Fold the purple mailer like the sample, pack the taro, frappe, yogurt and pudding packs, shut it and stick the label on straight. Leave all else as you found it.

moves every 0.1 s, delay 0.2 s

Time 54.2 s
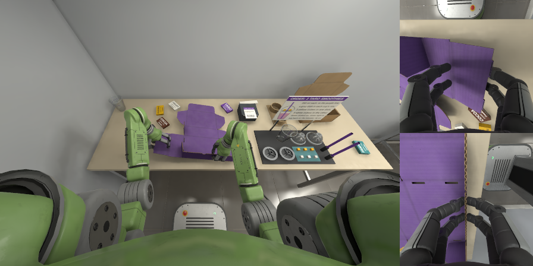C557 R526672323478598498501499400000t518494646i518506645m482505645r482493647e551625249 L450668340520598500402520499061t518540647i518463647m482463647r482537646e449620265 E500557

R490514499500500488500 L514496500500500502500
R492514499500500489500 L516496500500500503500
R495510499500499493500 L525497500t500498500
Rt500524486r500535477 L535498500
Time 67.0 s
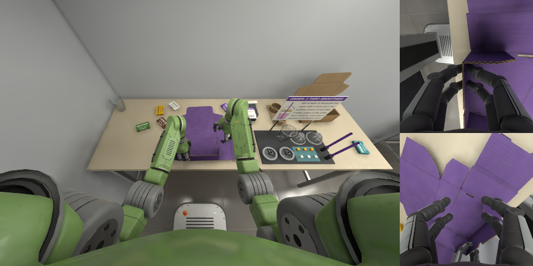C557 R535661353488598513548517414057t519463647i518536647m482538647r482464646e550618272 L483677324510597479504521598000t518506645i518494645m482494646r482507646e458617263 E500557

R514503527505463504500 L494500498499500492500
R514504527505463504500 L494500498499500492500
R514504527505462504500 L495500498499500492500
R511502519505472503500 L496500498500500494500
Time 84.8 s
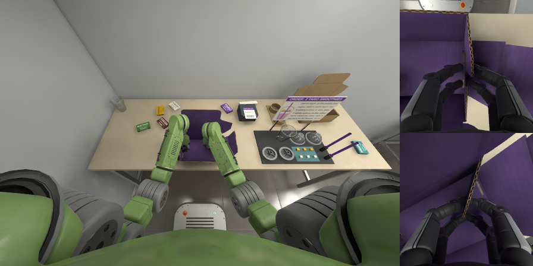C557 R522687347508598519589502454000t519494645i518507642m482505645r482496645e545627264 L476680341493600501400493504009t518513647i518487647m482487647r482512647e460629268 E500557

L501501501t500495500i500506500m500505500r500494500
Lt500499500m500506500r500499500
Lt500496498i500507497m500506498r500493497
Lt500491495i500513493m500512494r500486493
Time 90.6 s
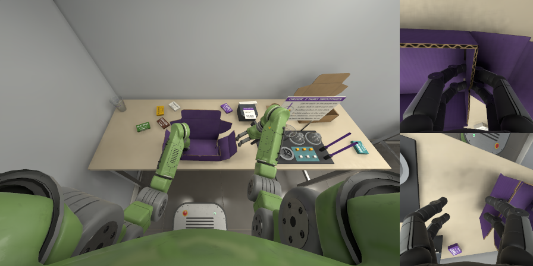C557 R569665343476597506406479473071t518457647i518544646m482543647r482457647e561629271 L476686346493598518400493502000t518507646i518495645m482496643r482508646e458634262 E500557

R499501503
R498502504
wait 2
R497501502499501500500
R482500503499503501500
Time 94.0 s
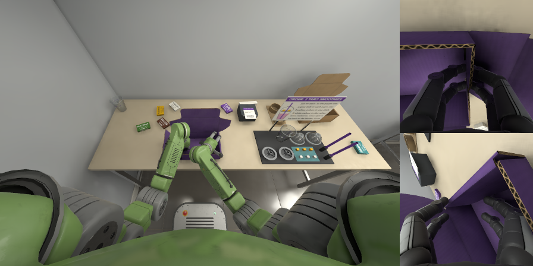C557 R526678351537566566460575447065t519459646i518540647m482539647r482455647e549641249 L477686346493598518400493502000t518507646i518495645m482496643r482508646e459634262 E500557

R505499501494481496500t500497500i500502500
R506496500491481498500i500501500
R506494499490483500500
R505496500493489500500i500498500m500501500
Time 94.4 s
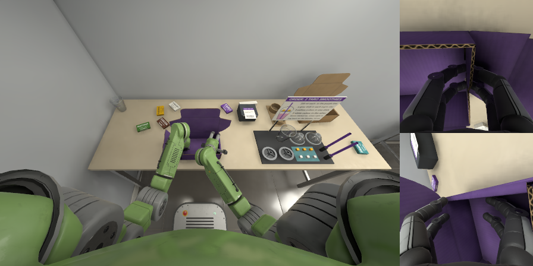C557 R526677351527567570480575436070t519458646i518544647m482542647r482457647e552641244 L477686346493598518400493502000t518507646i518495645m482496643r482508646e459634262 E500557

Ri500496500
R505500501i500495500
Ri500494500
hold
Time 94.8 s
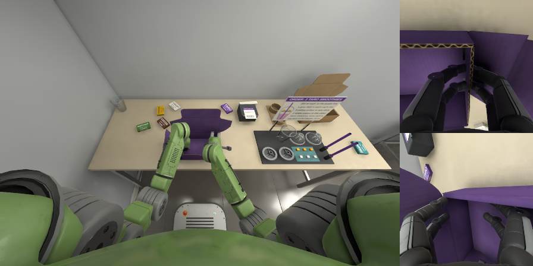C557 R527676350515573566490568427073t519457646i518547647m482542647r482457647e554641242 L477686346494598518400493502000t518507646i518495645m482496643r482508646e459634262 E500557

Ri500494499
R503503502499501498500i500493499
R502509502498504498500i500493499 L499515497
R501513501496505499500i500493500 L499513497
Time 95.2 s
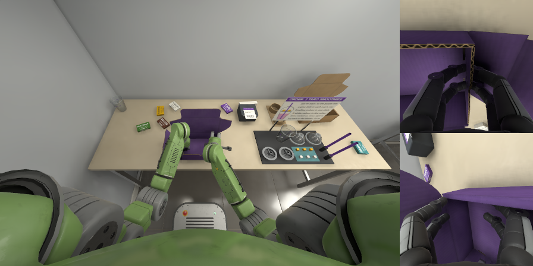C557 R527676350515573566489568427072t519457646i518545647m482543647r482457647e554641242 L477686346494598518400493502000t518507646i518495645m482496643r482508646e459634262 E500557

R500513501493503500500i500495500 L499509498
R501515500492501501500 L499506497
R502516500492501502500i500502501 L498503497
R503516499492501502500t500508501i500504500 L499501497
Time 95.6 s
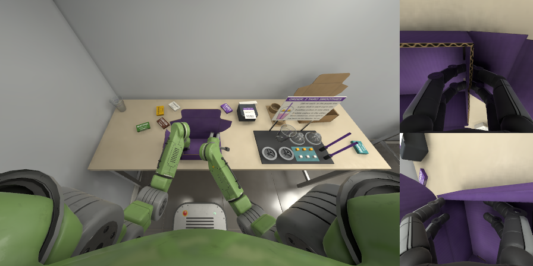C557 R526679350519577561486564424070t518452646i518539646m482543647r482457647e552641245 L477686346493598517400493502000t518507646i518495645m482496643r482508646e459634262 E500557

R504515500t500512502 L499502499499500500500m500535475r500461472
Rt500516502i500503500 L499503500
R503514501494500503500t500519502
Rt500521501
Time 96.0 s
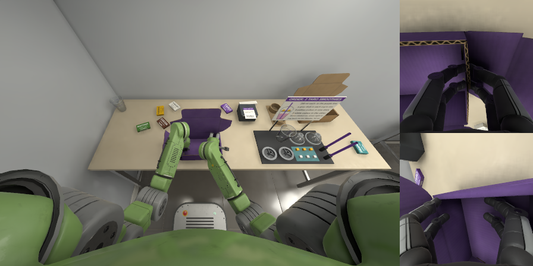C557 R526680350520578559485562423080t518446645i518541646m482543647r482457647e551641247 L477685345494598517400493503000t519507646i518495646m482495644r482507646e459634262 E500557

Rt500522501
Rt500524501
R503516500493501503500t500525501
R503518500492502503500t500526500
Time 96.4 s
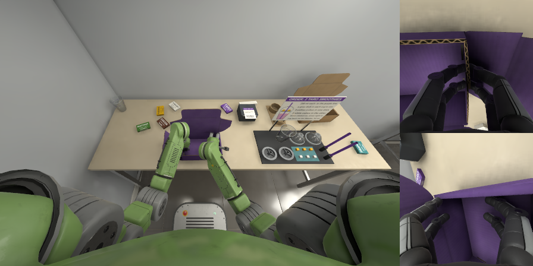C557 R526680350520578560486563423079t518448646i518543647m482543647r482457647e551641247 L477686345494598516400493503000t519507646i518495646m482495644r482507646e459634262 E500557

R503519499491502504500t500527500
Rt500528499
Rt500530499
R504520499t500531498 Lm500536474
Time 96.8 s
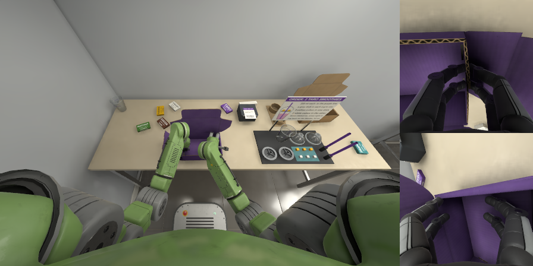C557 R526680350521578559484563424078t519449647i518543647m482543647r482457647e551641247 L477686345494598516400493503000t519507646i518495646m482495644r482507646e459634262 E500557

Rt499533497
Rt499534497
Rt499534496
R505521498491497503500
R508521497491490503500t500534496
R510522496490486504500
R509524496488488504500t499533496
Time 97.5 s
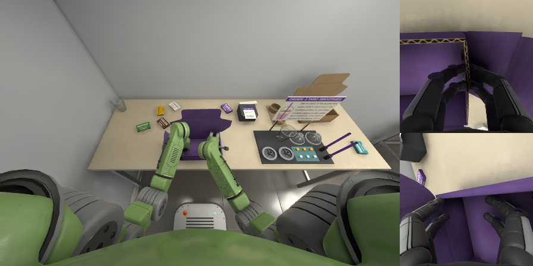C557 R526679351520577560486563424076t519451646i518543647m482543647r482457647e551641247 L477686345494598516400493503000t519507646i518495646m482495644r482507646e459634262 E500557

R509526497488492503500 Lt499473483i500537473m500537473
hold
hold
Rt498532495
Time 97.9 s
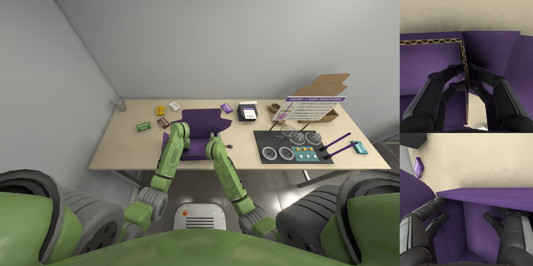C557 R528679351509578561497562422075t520452646i518543647m482543647r482457647e553641244 L477686345494598516400494503000t519507646i518495646m482495644r482507646e459634263 E500557

Rt497532495
hold
Ri500499500
R507523498492499500500 L499503504
R504501502504503499500t499505499i500503501m500504501 L500504501499498501500
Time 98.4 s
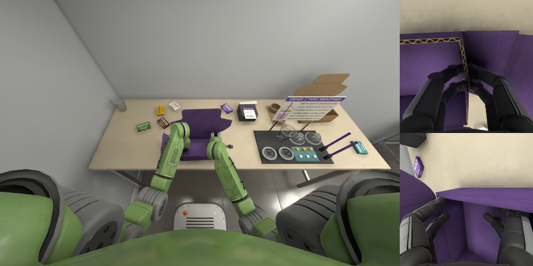C557 R528679351509579561497562421070t518457646i518543646m482543647r482457647e553641244 L477686345494598516400494503000t519507646i518494646m482495644r482507646e459634263 E500557

R502496501511507499500t499496502m500505501 L501505499499497501500
R501493501515508499500t500490503i500503501m500506501 L502506498500497500500
R500492501516508499500t501485504 L502508498500497500500
R499491502515508499500t501483503m500501500 L502510497499497500500
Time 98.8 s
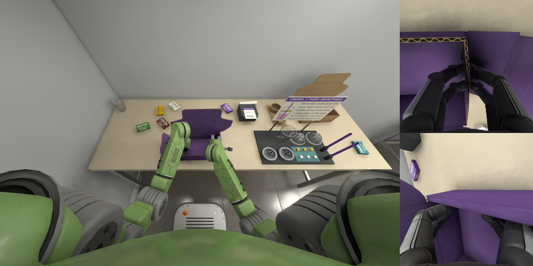C557 R528683348512577563493564423044t516483643i518543647m482541646r482457647e553641240 L477685344493598516400493501000t519507646i518495646m482495644r482507646e459634261 E500557

R500492504512508499500t501483502m500499500 L502512497
R502494507508508499500t501484501i500499500 L501516497
R503497507t502487500i500498500 L500518497498499500500t501473482i500537472m500534476r500460471
R503498505498496501500t502494500
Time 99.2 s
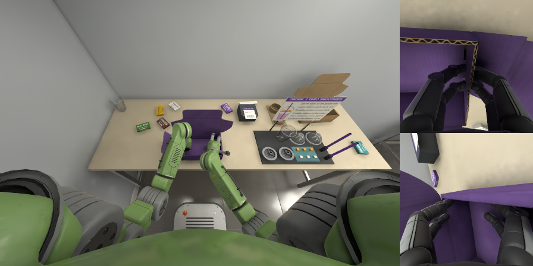C557 R528679350522562575486578439062t516467646i518545647m482544647r482457647e555641239 L478686345493598517400493497000t518507646i518495645m482496643r482507646e459634262 E500557

R504497504494490501500t501500500i500497500
R504496503493489501500i500496499
R503496503491489500500t500502500
R503495503490490499500i500496499
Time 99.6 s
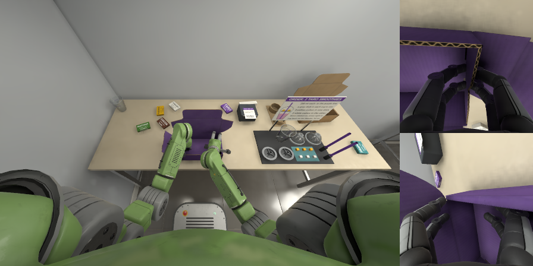C557 R529677352519563575488577438074t518455647i518545647m482544647r482457647e555641239 L479686346493598518400493496000t518507646i518495645m482496643r482507646e459634263 E500557

R503496502491492498500
Ri500495500
R503500501498498499500
R503500501t500502500i500495500
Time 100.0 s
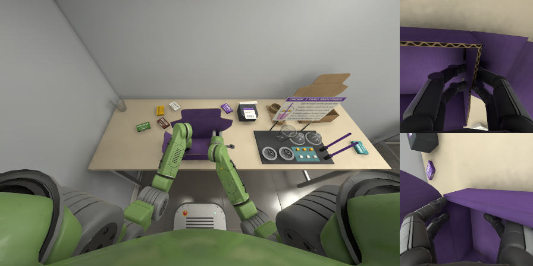C557 R530676353510572569497569428073t518456647i518545646m482544647r482457647e554641240 L479686346493598518400493496000t518507646i518495645m482496643r482507646e460634262 E500557

hold
R503502501499500499500i500495500
R504507499498501499500
R504511498497502499500t500503500i500494500
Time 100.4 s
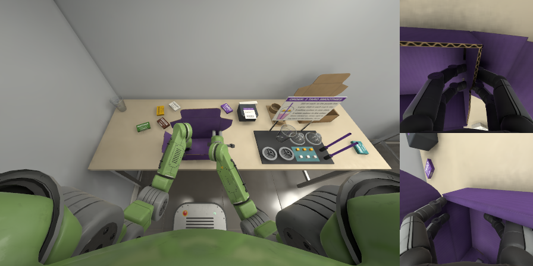C557 R529676353509573568497569427072t518456646i518544647m482544647r482457647e554641240 L479686346493598518400493496000t518507646i518495645m482496643r482507646e460634262 E500557

R504513499494501499500
R503512499492500500500i500496499 L498516496
R502512499492500500500t500505500 L498514496
R502514499492500500500 L498511497
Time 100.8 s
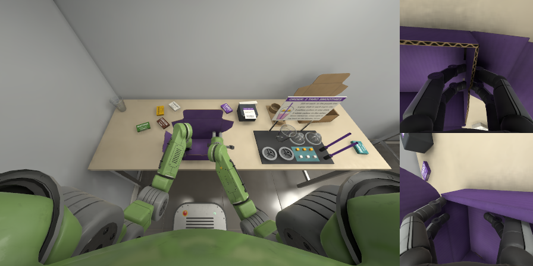C557 R530679352510574566495567426070t518455646i518541647m482544647r482457647e553641241 L479686346493598518400493496000t518507646i518495645m482496643r482507646e459634262 E500557

R503516499491500500500t500509501i500501500 L498508497
R503517500491500501500t500512501i500502500 L499507497
R503517500t501515501i500504500
Rt501518501i500504500
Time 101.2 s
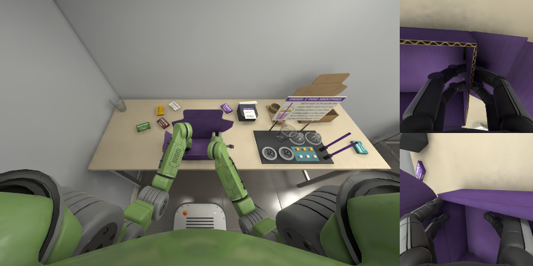C557 R530680352511578562496562422073t518449646i518538646m482544647r482457647e553641243 L479686346493598517400493497000t518507646i518495645m482495643r482507646e460634263 E500557

Rt501520501i500504500
Rt501522501i500504500
Rt501523501
R503515500493501502500t500525501
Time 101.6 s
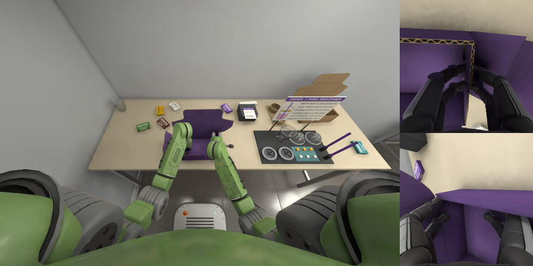C557 R530680352511578561496562422077t518448646i518541646m482544647r482457647e553641244 L479686345493598517400493497000t518507646i518495645m482495643r482507646e460634263 E500557

R503516499t500526500
Rt500526499i500500501
Rt500527499
Rt500528498i500499500
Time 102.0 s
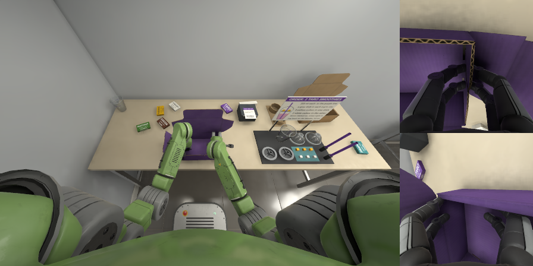C557 R530680352512578562496562422078t518450647i518544646m482544647r482457647e552641244 L479686345493598517400493497000t518507646i518495645m482495643r482507646e460634263 E500557

Rt500529498
Rt500530497
hold
Rt501531496 L498507498t500480489i500528483m500526485r500471483
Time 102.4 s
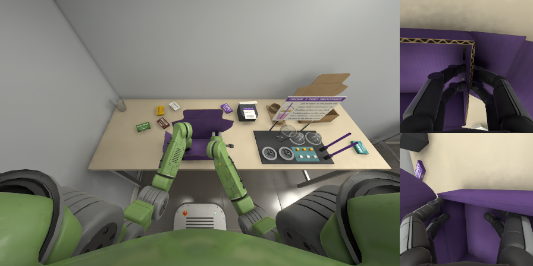C557 R530680352512578562497562422076t518451647i518544647m482544647r482457647e552641244 L479686345493598517400493497000t518507646i518495645m482495643r482507646e460634263 E500557

R503518497t501531496 L499506499t500494497i500509496m500509496r500491496
R503520497t501532495 L500504501t500501500i500499500m500500501r500501500
Rt500532495 L501502502t500501500m500499500r500501500
R503519497493501503500t500532495 L501500503t500501500i500499500m500499500r500501500
R501510497498502501500 L501497503t500502500i500498500m500499500r500502500
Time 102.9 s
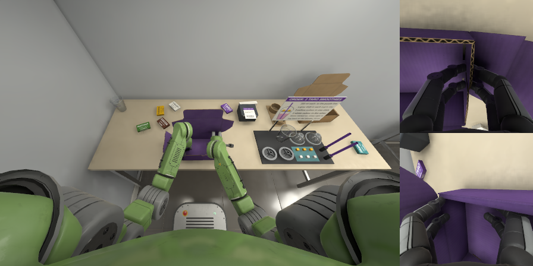C557 R530680353512577562497563422074t519453647i518543646m482544647r482457647e553641244 L479686345493598516400493497000t518509646i518493646m482493644r482508646e460634263 E500557

R499502497501503500500t499532495 L501492502t500502499m500499499
R498489500500502502500 L501484500t500508500i500490500m500490501r500509500
R497484496494500505500t500483504 L501475499t500513500i500484500m500483501r500514500
R497490492485498507500t500474505 L500467498t500518500i500480500m500479502r500519500
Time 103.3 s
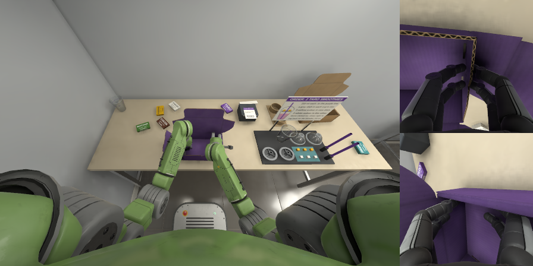C557 R529680351514576564496565424043t519484642i518543646m482543647r482458647e553641241 L479683344493599515400493496004t518512646i518491646m482491644r482510646e460633262 E500557

R497494491477495509500t500476504 L499461497500501500500t500519500i500479500m500479501r500520500
R498499493472493511500 L497458496499504498500t500519500i500480501m500479501r500520500
R498503494470492511500t500495500 L495458494498506495500i500485500r500515500
R499507495471492510500 L489461491497509492500i500491500m500492500
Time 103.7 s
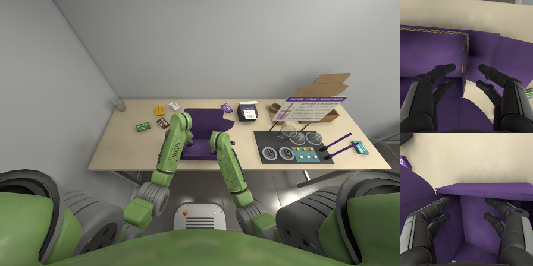C557 R528676348502590543493543410067t518460647i518543646m482543647r482457647e550639248 L479668344494599516400494498047t518533646i518469646m482468646r482531646e460630265 E500557

R499510496475493508500 L479467490497511491500t500503500m500497500
R499511497485496504500 L463480492497510492500
R500512498e499499508 L450492495498508494500e485486496
R500513499e500505500 L445497496498507495500e485485498
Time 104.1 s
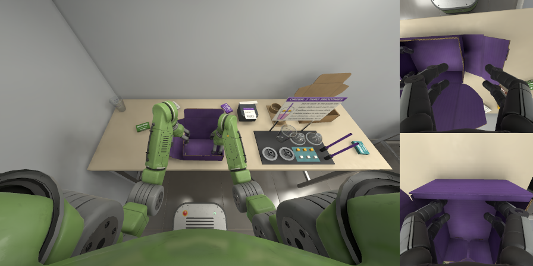C557 R527680345486599505500505400070t518457647i518543646m482543647r482457647e548634265 L472652341507599513401506512069t518542646i518458646m482457646r482542646e457623263 E500557

R500513499e500505499 L445498497498507495500e485486503
R500512499 L449503502498506495500
R501510500 L455511508499506495500
R500506500 L465524516499506496500
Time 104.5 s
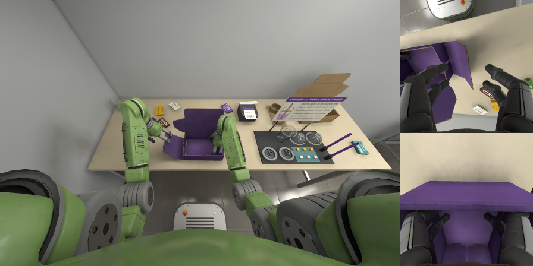C557 R527686345486599503501503400070t518457647i518543646m482543647r482457647e548636268 L449651340517598508404515522069t518543646i518458646m482457646r482543646e451617263 E500557

R500504499 L476535520499505497500
R500509499 L489542514
R501515498i500499501 L498540504
R501515497i500497502 L502524499
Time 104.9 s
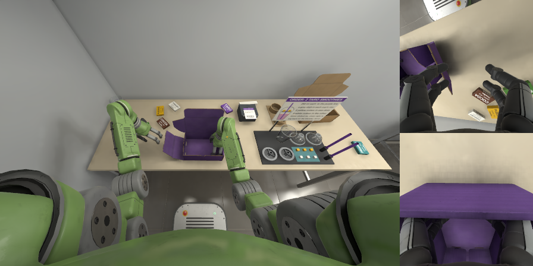C557 R527688345486599503501503400072t518457647i518545645m482543647r482457647e548636267 L436663347525597504407522530070t518543646i518458646m482457646r482543646e444618272 E500557

Ri500496504
Ri500495504 L502501501
hold
Ri500495505 L505499502
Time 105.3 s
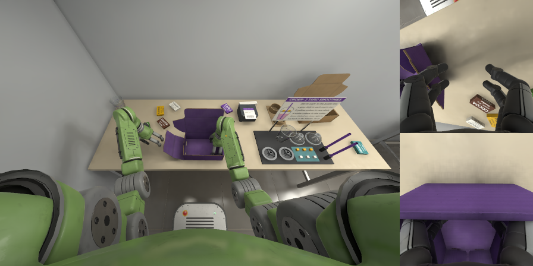C557 R527689346487599502501502400073t518456647i518545644m482543647r482457647e548636270 L436672348524597505407522530070t518543646i518458646m482457646r482543646e444623273 E500557

R501514497i500494505 L519494502500499500500
R501515496 L534489502499498499500
R501516496i500493505 L541488502499498498500
R501517496 L542488503500498498500
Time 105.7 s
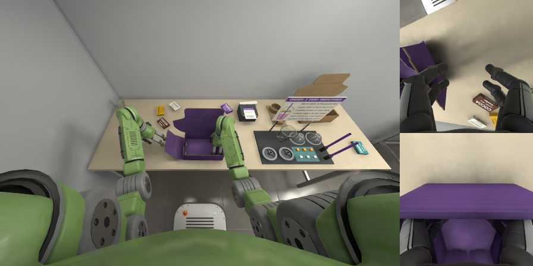C557 R527689346488599501501501400073t518457647i518546645m482543647r482457647e548635271 L441670348524597505407522529070t518543646i518458646m482457646r482543646e446623273 E500557

Ri500492505 L541490503500498498500
R501518496i500491504 L540493503499497497500
L541500502500497496500
L541507501502497495500
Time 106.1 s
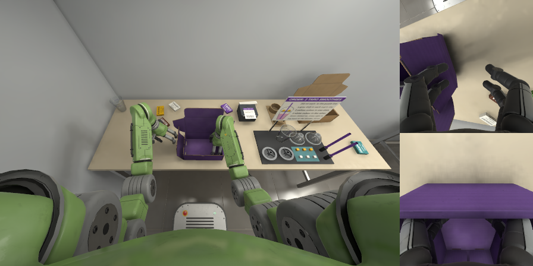C557 R527689347488599500500500400073t518457647i518546646m482543647r482457647e547635272 L459665349526596505406524525070t518543646i518458646m482457647r482543646e450623272 E500557

Ri500490504 L540513500504495493500
L537515500505495493500
Ri500489504 L534512501505499495500
L529509502506504498500i500496501
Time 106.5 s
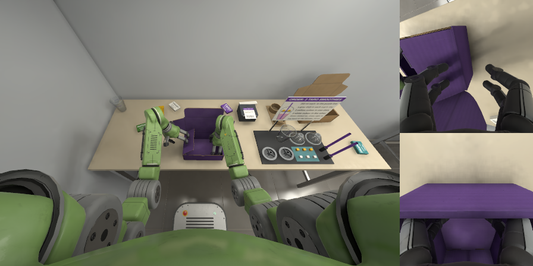C557 R527689347488599500500500400073t518457647i518546646m482543647r482457647e547635272 L477668349533594511407531520067t518543646i518460646m482458646r482543646e454628269 E500557

L519505503511507504500
Ri500489503 L509504502516508509500i500497501
Ri500488503 L504502502519509511500
L503502503519511512500r500495500
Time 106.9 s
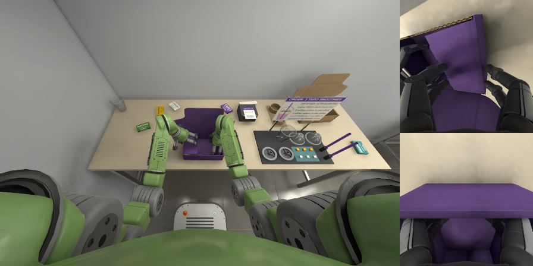C557 R527689347488599500500500400072t518457647i518545647m482543647r482457647e547635272 L487671349533592521408526530070t518543646i518457647m482457646r482546646e456631264 E500557

Ri500487503 L502504503517513513500r500494500
L501506503516514513500r500495500
L500507504515515514500
Rt500501499 L499507504513513516500i500502500r500499500
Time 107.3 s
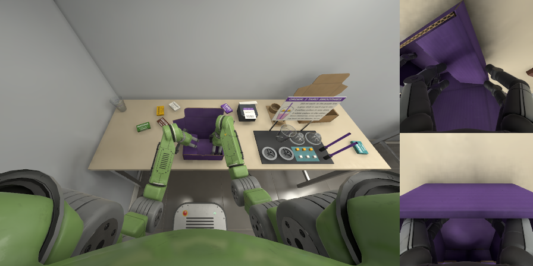C557 R527689347488599500500500400072t518457647i518544646m482543647r482457647e547635272 L488672350522589541413499549073t518543646i518455647m482457646r482544646e456634254 E500557

Ri500487503 L499507504510509519500r500501500
L499508503508506522500i500505500
Ri500487503 L500508503508505523500i500506500
Rt500499501 L500507504508504523500
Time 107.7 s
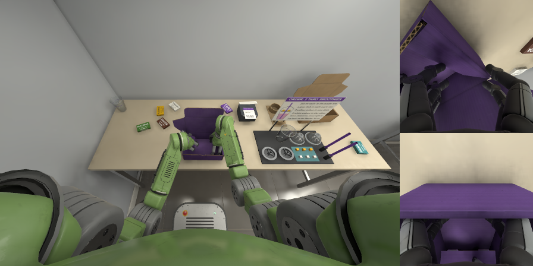C557 R527689347488599500500500400070t518458646i518544646m482543647r482457647e547635272 L487674351508584554427468561074t518543646i518453647m482457646r482542646e455635248 E500557

L501507505507502524500i500506499
Ri500486503 L501507505506500524500
L501507505506499524500i500505500
L501506506506501522500
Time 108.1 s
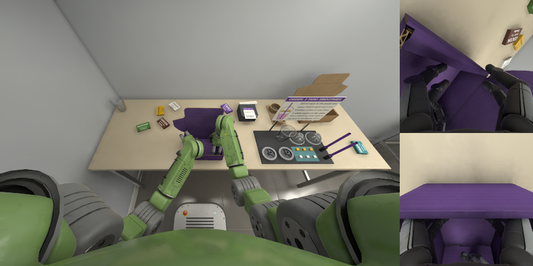C557 R527689347488599500500500400071t518457647i518544646m482543647r482457647e547635272 L487677353482576563447439558071t518543646i518457646m482457646r482542646e456636249 E500557

L500504504503509516500
L496503502498517510500
L492502501495520506500
L489501501494520505500
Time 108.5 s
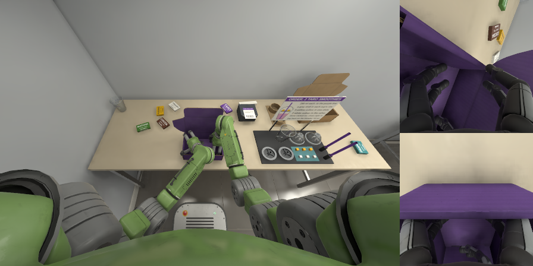C557 R526689347488599500500500400071t518457647i518544646m482543647r482457647e546635272 L487677354469564570470423557072t518543646i518455646m482457646r482542646e458636252 E500557

L487499500491520504500i500508500
L489496500490518503500
L493496502494511502500i500509500
Ri500490503 Li500510500
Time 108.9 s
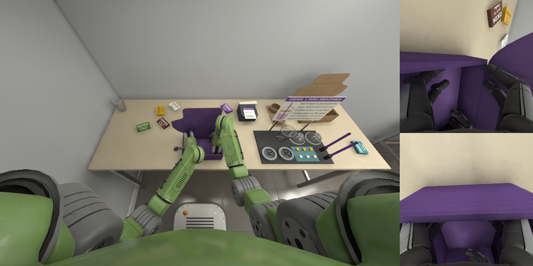C557 R526689347487599500499500400068t518457647i518541646m482543647r482457647e547635272 L486677353486571569491430571073t518543646i518454647m482457646r482542646e454636246 E500557

Rt500501499
Ri500491503 Li500511500
L497500501
Ri500492503 L496504499499500501500i500512499
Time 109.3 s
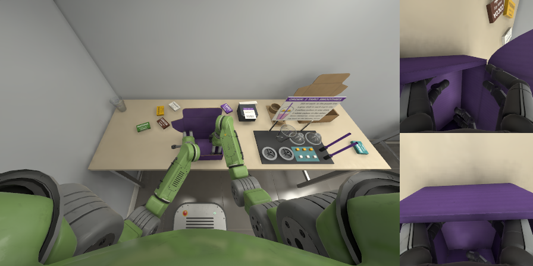C557 R526689346488599500499500400068t518457647i518541646m482543647r482457647e547635272 L486676353489573567495432573073t518543646i518454647m482457646r482542646e453635245 E500557

L496508498498499501500
Rt500499500 L497511499496499501500
Ri500493503 L497513500493500501500
Ri500494503 L497513501492500500500i500501500
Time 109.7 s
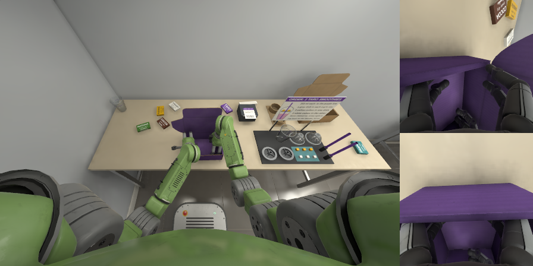C557 R526689347488599500500500400067t518458646i518541646m482543647r482457647e547635272 L485678351488574566494433574065t518543646i518463646m482457646r482542646e453635245 E500557

L497514501493500499500t500496501i500498501
Rt500499501i500495503 L496517501493499499500i500495501
Ri500496503 L496519501492499499500t501492501i500493501
Ri500498504 Lt501489501i500491501
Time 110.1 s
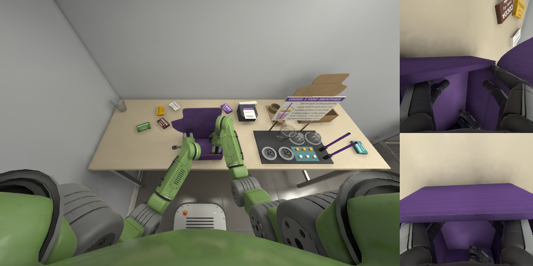C557 R526689347487599501500501400067t518457646i518540646m482543647r482457647e547635273 L486680352488578562494437578067t518549646i518467646m482457646r482542646e454635248 E500557

L496517503493500498500t501486501i500491500
Rt500501500i500500504 L496516503t500491501i500507499m500505500r500494500
Lt500489501i500514498m500510499r500490499
Ri500501504
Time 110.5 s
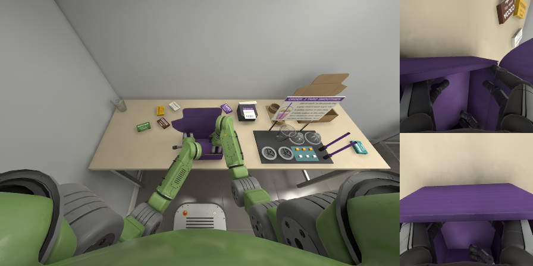C556 R526689348487599501500501400067t518456647i518539646m482543647r482457647e547635273 L486681352487578561495438578076t518552646i518460647m482457646r482542646e455635249 E500557

Ri500502504
L497511504494499498500m500502500r500498500
Ri500503504 L501497505500499500500
R503516499i500503504 L504480505504499501500t500490501i500501500m500498501r500502501
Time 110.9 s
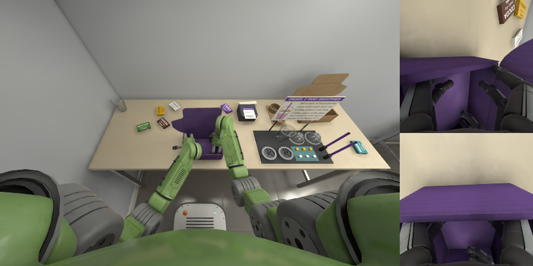C556 R526689348487599501500501400067t518457647i518540646m482543647r482457647e547635273 L486681352487578561495438578066t518553645i518471645m482466646r482533645e455635249 E500557

R503508497i500503504 L504462503499499497500t500492500i500491501m500496501r500505501
R503497495 L502455498492500494500t500498500i500486501m500493501r500508501
R502482494 L500465494489501493500t500501500i500486501m500492500r500509500
R501475496503499502500i500502500 L499480493492501495500r500506500
